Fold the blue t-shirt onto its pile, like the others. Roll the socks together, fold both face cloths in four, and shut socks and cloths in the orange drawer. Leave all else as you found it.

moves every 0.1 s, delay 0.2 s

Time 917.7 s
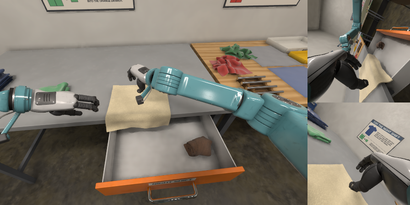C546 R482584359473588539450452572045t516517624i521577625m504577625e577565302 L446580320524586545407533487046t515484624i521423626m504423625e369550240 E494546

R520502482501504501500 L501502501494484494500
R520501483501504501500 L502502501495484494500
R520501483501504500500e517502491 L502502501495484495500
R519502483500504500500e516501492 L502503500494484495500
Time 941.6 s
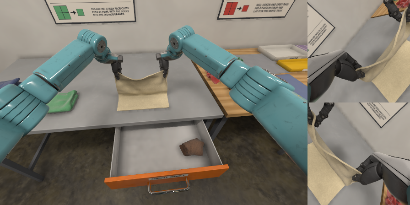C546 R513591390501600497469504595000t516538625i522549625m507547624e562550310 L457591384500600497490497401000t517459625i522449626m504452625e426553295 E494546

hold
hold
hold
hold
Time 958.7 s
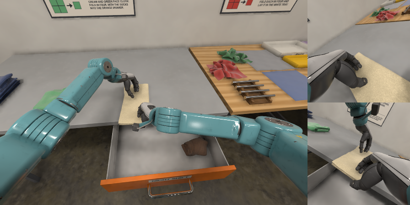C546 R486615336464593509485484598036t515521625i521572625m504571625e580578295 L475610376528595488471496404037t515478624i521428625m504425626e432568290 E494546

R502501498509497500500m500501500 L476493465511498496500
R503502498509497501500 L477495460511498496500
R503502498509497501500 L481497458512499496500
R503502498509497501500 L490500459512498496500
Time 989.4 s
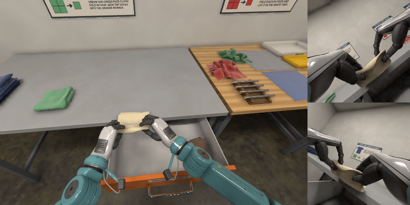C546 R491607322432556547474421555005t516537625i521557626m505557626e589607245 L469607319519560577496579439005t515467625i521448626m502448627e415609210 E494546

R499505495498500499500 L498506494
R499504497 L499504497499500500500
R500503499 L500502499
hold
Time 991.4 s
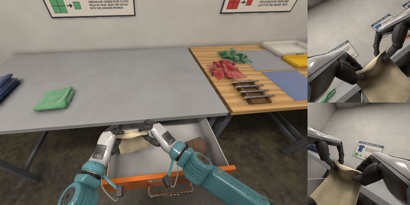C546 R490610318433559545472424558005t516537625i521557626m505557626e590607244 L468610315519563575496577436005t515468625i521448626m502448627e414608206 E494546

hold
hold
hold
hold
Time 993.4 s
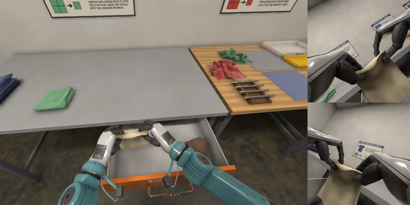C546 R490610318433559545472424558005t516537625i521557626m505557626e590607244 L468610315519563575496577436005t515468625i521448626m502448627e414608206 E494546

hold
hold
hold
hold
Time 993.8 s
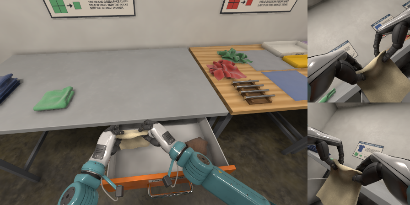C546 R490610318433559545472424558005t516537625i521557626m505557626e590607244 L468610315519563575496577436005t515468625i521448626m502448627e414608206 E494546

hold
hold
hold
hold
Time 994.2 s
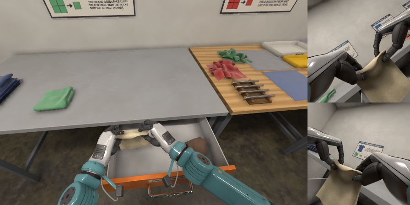C546 R490610318433559545472424558005t516537625i521557626m505557626e590607244 L468610315519563575496577436005t515468625i521448626m502448627e414608206 E494546

hold
hold
hold
hold
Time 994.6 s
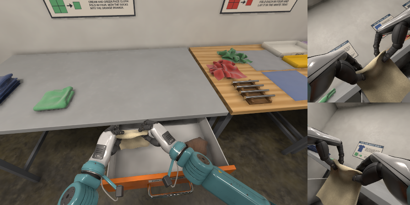C546 R490610318433559545472424558005t516537625i521557626m505557626e590607244 L468610315519563575496577436005t515468625i521448626m502448627e414608206 E494546

hold
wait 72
R500503501 L499504501
R500507502 L499507502499500501500
R500510504 L499510504
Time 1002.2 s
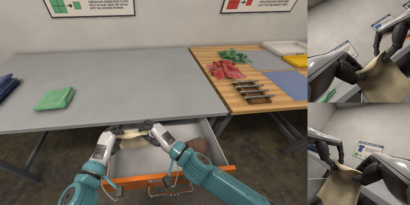C546 R490610318433559545472424558005t516537625i521557626m505557626e590607244 L468610315519563575496577436005t515468625i521448626m502448627e414608206 E494546

R499512506499500499500 L499512506499500500500
R499513507 L499512507
R499512507 L498511507499500500500
R499511507499500500500 L499510507
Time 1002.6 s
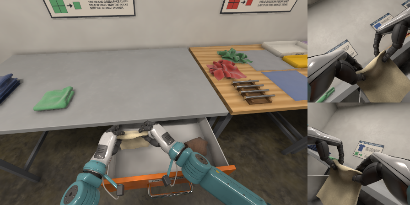C546 R490615320433560544471424559005t516537625i521557626m505557626e588608243 L468615317519564574496576435005t515468625i521448626m502448627e416608207 E494546

R499511507 L499510508e500502507
R499510509 L499509509499500500500t506456478e499501508
R499510510499500499500 L498509509
R499509510 L498508510
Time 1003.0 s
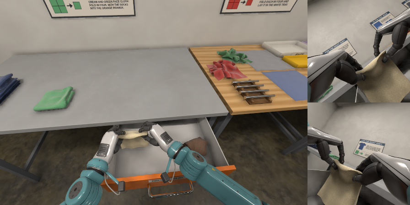C546 R489620323433560544471425559005t516537625i521557626m505557626e585609244 L467619321519565574496576435005t515468625i521448626m502448627e416609209 E494546

R499508510 L498507510499500501500
R499506511 L498505510i497528485
R499505511499500500500 L499504511499500500500
R499504511 L499504511
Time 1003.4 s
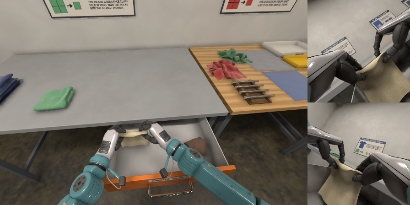C546 R489623327433561543471425560005t516537625i521557626m505557626e583610246 L467622324519566573496575434005t515468625i521448626m502448627e417610212 E494546

R499503512499500499500 L499503511499500500500i497528485m503517491
R499502511 L498502510
R500503508499501499500 L499503509498500500500t506455477
R500503504498500499500 L500503504498500500500m502517490
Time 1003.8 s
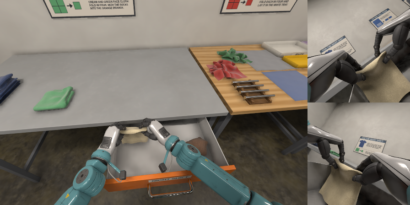C546 R488625332434562542470426561005t516537625i521556626m505557626e582609251 L466624330519567572496574433005t515468625i521449626m503448627e417610217 E494546

R500504500498500499500 L500504500498500501500
R501504496498500499500 L500505496498500501500
R501504493498500499500 L500505493497500500500
R501504492497500499500 L501504492496500500500
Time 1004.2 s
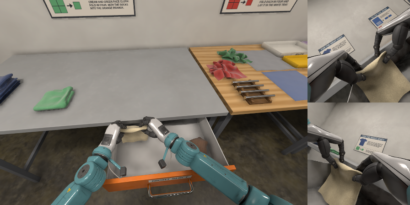C546 R488626333434563541470428562005t515537625i521556626m505557626e582609253 L466625331519568571496572431005t515468625i521449626m504448627e417610219 E494546

R501503492496500498500 L501503492496499501500
R501502490496500498500 L501502490496499501500
R501502490496500498500 L501502489495499500500
R501503489496500498500 L501502489495499500500
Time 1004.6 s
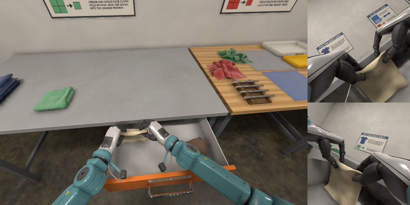C546 R488628330436566539468431565005t515537625i521556626m505557625e584608252 L466627328518572568496569428005t515469625i521449626m504448627e415609218 E494546

R501503490495500497500 L501503489494499500500
R501503489494500497500e511493510 L501504490493499501500
R501503490493500497500 L501505490493499501500
R501505491493500497500 L501505491492498501500e494498504
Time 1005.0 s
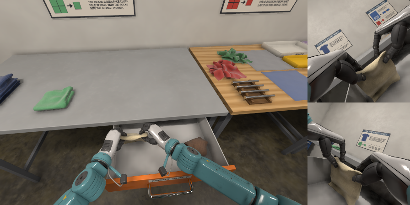C546 R489630325438571534466437570005t515537625i521556626m505557625e589606254 L467628323517577561497563422005t515469625i521450626m504449627e412608217 E494546

R501505491493500496500 L501505491492498500500
R501504492494500497500 L501505493494499500500
R501503494496500498500 L500504495496499500500
R501502497 L500502497497500501500
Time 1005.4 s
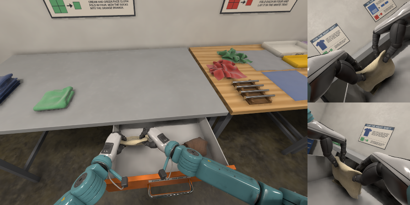C546 R489632321442577527464446576005t515536625i521556626m505557625e591603258 L467631318515583553499554416005t515469625i521450626m504449627e411608217 E494546

hold
hold
hold
hold
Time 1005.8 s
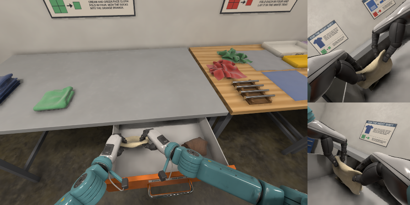C546 R489632319443578525463448577005t515536625i521556625m505557625e592603258 L468631317515585551499551414005t515469625i521450626m504449626e411608218 E494546

R500498499 L500498498
R501496496 L500496496
R501495493 L500495493
R501495492 L500494492
R501495491 L501495491
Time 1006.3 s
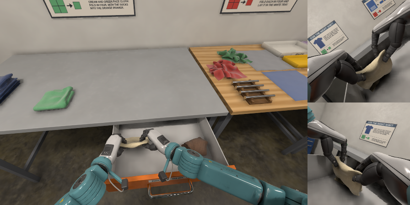C546 R489631318443578525463448577005t515536625i521556625m505557625e592603257 L468630316515585551499551414005t515469625i521450626m504449626e410607217 E494546

R502497491 L501497491
R502498491499500499500 L501499490499499500500
R501500491498500499500 L500500490498499500500
R501501490498500499500 L501501490498499500500
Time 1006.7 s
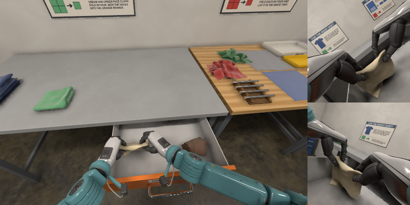C546 R490630314443578525463449577005t515536625i521556625m505557625e594603255 L468629312514585551499551414005t515469625i521450626m504449626e410607214 E494546

R501501490498500499500 L501501491498499500500
R501501492 L501501492498499500500
R501501494 L500501494
R501500497499500500500
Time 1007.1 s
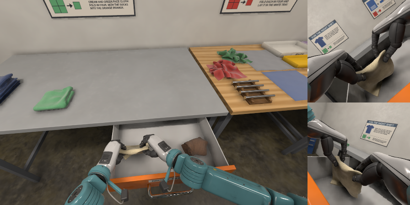C546 R490630310444580523462451578005t515536625i521556625m505557625e594603253 L469629308514586549500549413005t515469625i521450626m504449626e411607211 E494546

hold
R500500500
hold
hold
hold
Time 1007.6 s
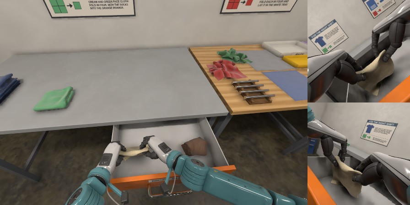C546 R490630309444580522462451579005t515536625i521556625m505557625e595603253 L469629307514586548500549413005t515469625i521450626m504449626e411607210 E494546

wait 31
R502501501500500501500 L501499500499500502500
R503501501499500503500 L503498501499500504500
R505502502499500506500 L505496502499500506500
R506502502499500508500 L506495502499500508500
R506502502499500508500 L507495502499500508500e508505512
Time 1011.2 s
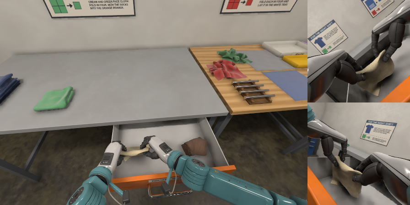C546 R491630310440577521465450579005t515536625i521556625m505557625e595603251 L470628308510587548498548412005t515469625i521450626m504449626e413608212 E494546

R506502503499500508500 L507495503499500508500
R505502503499500508500 L506496503499500508500
R505502503500500508500 L506496503499500508500
R505502502500500508500 L507495502499500508500
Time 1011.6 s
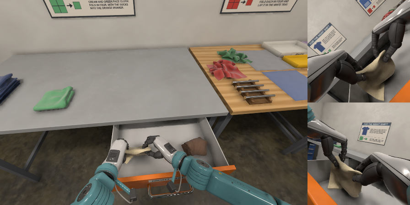C546 R493631311431570520470448580005t515537625i521556626m505557625e596604246 L472626309499588547493547412005t515469626i521450626m504449626e417610216 E494546

R506503502499500507500 L507495502499500508500
R505502502499500506500 L505497502499500507500
R503501501499500504500 L503498502499500505500
L502498501
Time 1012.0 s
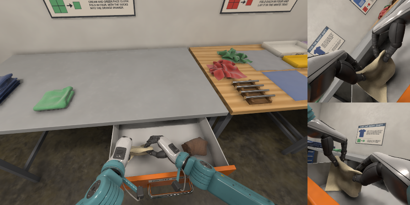C546 R495632312424562520476445580005t515537625i521556626m505557625e595605241 L474625309489588546488544411005t515469626i521450626m504449626e422612220 E494546

hold
hold
hold
hold
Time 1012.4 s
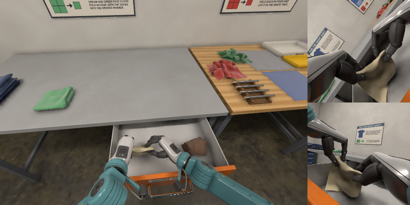C546 R495632312423561519477445580005t515537625i521556626m505557625e595606241 L475624310488588545487544411005t515469626i521450626m504449626e423612221 E494546

hold
R500497501502501500500 L498499501501501499500
R499494503503501500500 L497497502502502498500
R498492504504501499500 L495496503504503497500
R497490506505501499500 L495495505505504496500
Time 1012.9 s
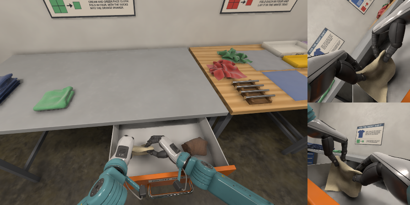C546 R495631312423561520477445580005t515537625i521556626m505557625e594606240 L475624310488588546487544411005t515469626i521450626m504449626e422612221 E494546

R497489506506502498500 L494495506505505495500
R497489506506502498500 L494495506505505495500
R497490506506501499500 L495495506506506496500
R498491507506501500500 L496494506506506496500
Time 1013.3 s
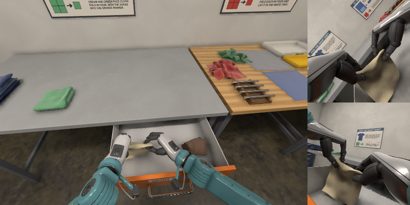C546 R494627315425561527477439576005t515537625i521556626m505557625e592607240 L473622312498585553484552416005t515469626i521450626m504449626e414609220 E494546

R498491508506501500500 L496494507506506496500
R497491508506501499500 L495495508506506496500
R497491508506501499500 L495495508506507496500
R498493508506502500500 L496496508506507495500
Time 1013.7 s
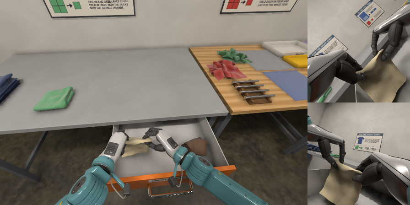C546 R493623318426559533478433570005t515537625i521556626m505557625e590608241 L471619316507580560481560423004t516468625i521449626m504449627e408606220 E494546

R498496509506501500500 L496497509506506495500
R498498509506501500500 L496500510505506496500
R498500511505501500500 L496502511504506497500
R497502511503501500500 L496504511503506498500
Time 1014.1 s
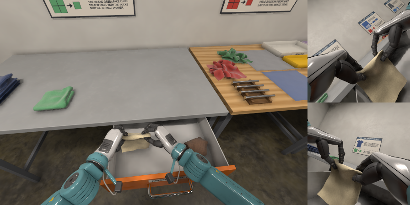C546 R492620322427556539478427565005t516537624i521557626m505557626e586610241 L470617320518574565478568430004t516468625i521449626m504449627e403604220 E494546

R497503512503500500500 L497505512503506498500t505455477
R498503512503500500500 L497505512502506497500
R499503511 L497505511501505498500
R499503510 L497504510501504499500
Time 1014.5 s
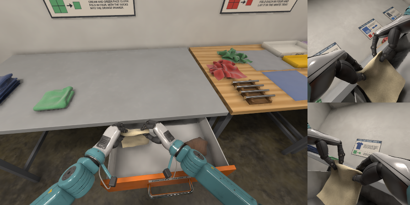C546 R491621327428554542478424561005t516537624i521557626m505557626e581611242 L469619325527570567475572435004t516468625i521448626m504449627e402603223 E494546

R499504510 L498503510501503499500
R500503509501500500500 L499503509500502500500
R500502507 L499502507500502500500
R500502504 L499502504
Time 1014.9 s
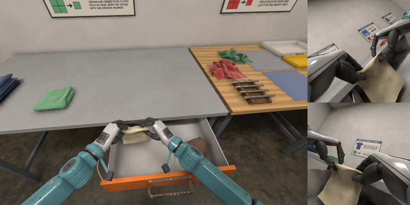C546 R490623331428554543478423560005t516537624i521557626m505557626e579611245 L468621329532569566473573437004t516468625i521448626m504449627e401602226 E494546

R500501502
hold
hold
hold
